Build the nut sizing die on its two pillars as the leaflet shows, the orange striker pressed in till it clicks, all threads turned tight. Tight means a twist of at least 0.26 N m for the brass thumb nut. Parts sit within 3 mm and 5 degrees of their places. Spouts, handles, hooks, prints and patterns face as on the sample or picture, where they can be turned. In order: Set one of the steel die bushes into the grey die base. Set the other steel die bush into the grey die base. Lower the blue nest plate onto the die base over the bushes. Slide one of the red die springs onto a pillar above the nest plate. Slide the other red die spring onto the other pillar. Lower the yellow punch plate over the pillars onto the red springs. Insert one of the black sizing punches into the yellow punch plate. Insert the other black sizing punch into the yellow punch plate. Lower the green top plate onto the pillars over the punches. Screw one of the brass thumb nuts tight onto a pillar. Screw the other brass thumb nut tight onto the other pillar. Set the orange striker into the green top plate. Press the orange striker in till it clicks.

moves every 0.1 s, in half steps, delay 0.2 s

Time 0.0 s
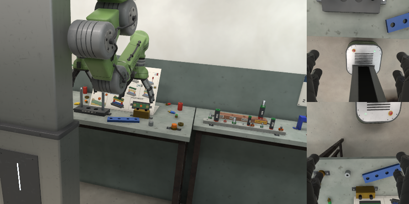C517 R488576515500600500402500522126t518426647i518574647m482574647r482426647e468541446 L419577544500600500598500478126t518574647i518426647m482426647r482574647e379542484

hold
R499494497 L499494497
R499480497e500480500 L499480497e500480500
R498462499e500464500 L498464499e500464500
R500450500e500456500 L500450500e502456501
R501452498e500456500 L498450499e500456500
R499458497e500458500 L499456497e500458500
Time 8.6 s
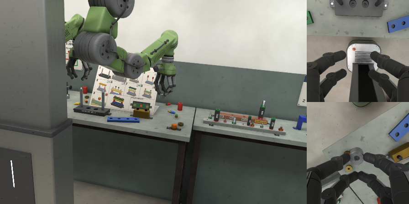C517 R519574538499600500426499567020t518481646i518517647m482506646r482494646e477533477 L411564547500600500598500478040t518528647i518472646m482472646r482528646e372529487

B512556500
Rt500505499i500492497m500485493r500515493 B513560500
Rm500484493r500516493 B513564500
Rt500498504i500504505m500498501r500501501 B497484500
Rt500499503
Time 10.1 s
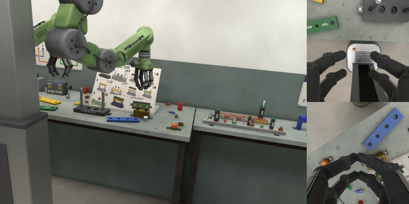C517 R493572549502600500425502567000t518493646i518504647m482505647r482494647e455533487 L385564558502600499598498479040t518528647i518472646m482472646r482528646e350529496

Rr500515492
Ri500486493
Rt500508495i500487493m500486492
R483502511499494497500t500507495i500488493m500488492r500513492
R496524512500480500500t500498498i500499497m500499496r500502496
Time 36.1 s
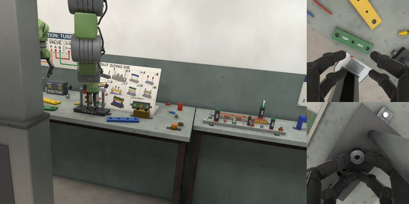C517 R422614577500600500540500409020t518481646i518518646m482504646r482493646e437547502 L351572583501600500593499538040t518528647i518472646m482472646r482528646e348531509

Rt500494500i500503500
Rt500495499i500503499
hold
Rt500496499i500503499
R501500498t500498501i500505501
Rt500499501
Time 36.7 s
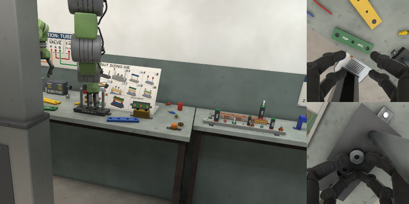C517 R422614577500600500540500408027t518477645i518520645m482504646r482493646e437547501 L351572583501600500593499538040t518528647i518472646m482472646r482528646e348531509

Rt500501501
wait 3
R502476496 Lt500498499
R502450496 L501498498500498500500t500492498i500509498m500509498r500491498
R507418495 Lt500497500i500501501m500501501r500499501
R515394492 Lt500496499i500506499m500506499r500494499
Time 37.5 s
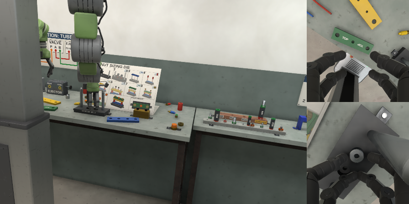C517 R422611577500600500540500408033t518476646i518524646m482504646r482493646e437547501 L351573583501600499592499538039t518527647i518472646m482472646r482528646e348531509

R531382485 Lt500502501i500498501m500498501r500502501
R549384476
R574402467 Li500498501m500498501r500502501
R594422459
R609450452
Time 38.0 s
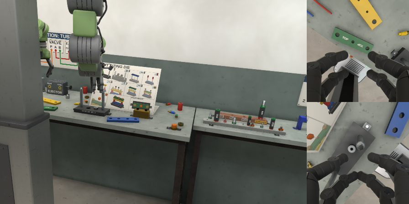C517 R430584574500600501540501408033t518476646i518524646m482504646r482493646e439540499 L351572583501600499592499539033t518524647i518475646m482475646r482525646e348531509

R618472449
R624490446e528480460 Le499502502
R624502446
R624506446
R621508446
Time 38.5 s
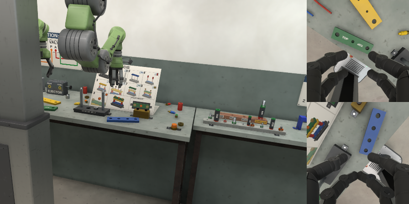C517 R459574562499600501540501408033t518476646i518524646m482504646r482493646e446534489 L351572583501600499592499539034t518525647i518474647m482474647r482526647e348532509

R618506447
R613508449
R590506457
R563504470
R533502484
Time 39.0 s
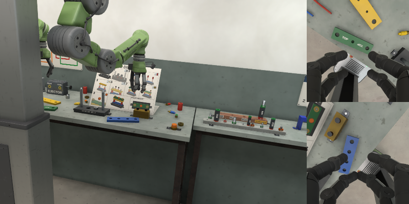C517 R488576549499600501540501408033t518476646i518524646m482504646r482493646e452533484 L351572583501600499592499539034t518525647i518474647m482474647r482526647e348532509

hold
hold
hold
hold
B501501500
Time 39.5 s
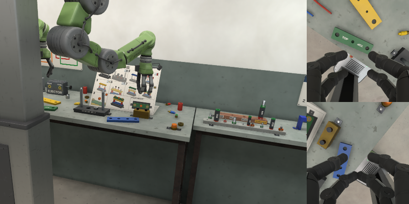C517 R495577547500600500540501408033t518476646i518524646m482504646r482493646e454532484 L351572583501600499592499539034t518525647i518474647m482474647r482526647e348532509

B506507500
B514519500
R496498503498500499500 B523533500
L489506508 B529541500
B531543501
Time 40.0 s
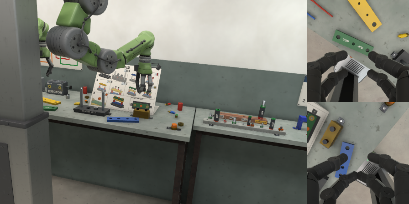C517 R492577550499600501540501408033t518476646i518524646m482504646r482493646e451532487 L349571586500600500592500539034t518525647i518474647m482475647r482526647e345532512

B528539501
B521530500
B511515499
hold
hold
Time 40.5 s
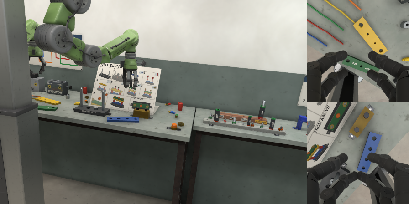C517 R473576571501600499540499409033t518476646i518524646m482504646r482493646e435532505 L330574607502600499592499539034t518525647i518474647m482474647r482526647e329532530

hold
hold
hold
hold
hold
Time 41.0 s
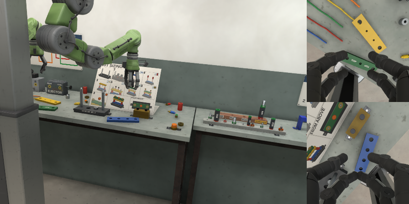C517 R476577567500600500540500408033t518476646i518524646m482504646r482493646e435532505 L333572604501600500592499539034t518525647i518474647m482474647r482526647e328532531

hold
hold
hold
L513508509
L528522524
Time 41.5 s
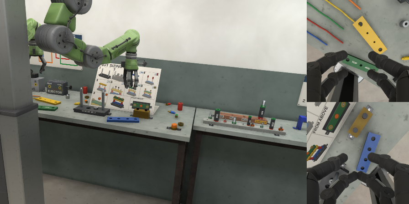C517 R475576568500600500540500408033t518476646i518524646m482504646r482493646e434532506 L332572605501600499592499539034t518525647i518474647m482474647r482526647e328532531

L546540540
L562552553
L575558560502498501500
L581562561
L581564561
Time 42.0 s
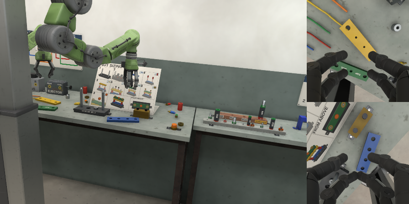C517 R475577569500600500540500408033t518476646i518524646m482504646r482493646e435532506 L343581614501600499592500539034t518525647i518475647m482475647r482525647e331535539

L578566562
L573568559
L565566553
L547556536
L528542519
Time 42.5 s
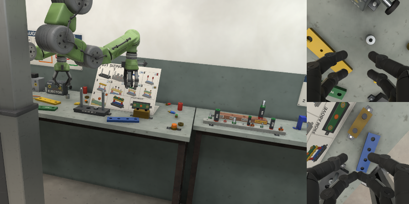C517 R475577569500600500540500408033t518476646i518524646m482504646r482493646e434532506 L363599630500600498592501540034t518525647i518475647m482475647r482525647e340538555

L512524507
hold
L496498498503498499500
hold
L498500499
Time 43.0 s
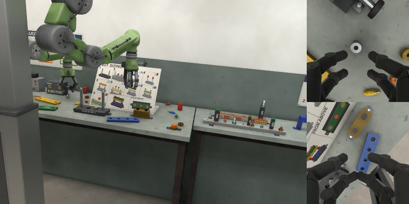C517 R475577569500600500540500408033t518476646i518524646m482504646r482493646e434532506 L368607634500600499592500540034t518525647i518475647m482475647r482525647e344537562

L498502499e501514503
L496514498e499516502
L494526499
L496532500
L496534498
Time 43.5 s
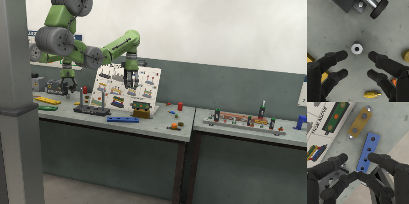C517 R475577569500600500540500408033t518476646i518524646m482504646r482493646e435533506 L368609634500600500592500540034t518525647i518475647m482475647r482525647e344539561

L497530496
L499520497
L499512497
hold
hold
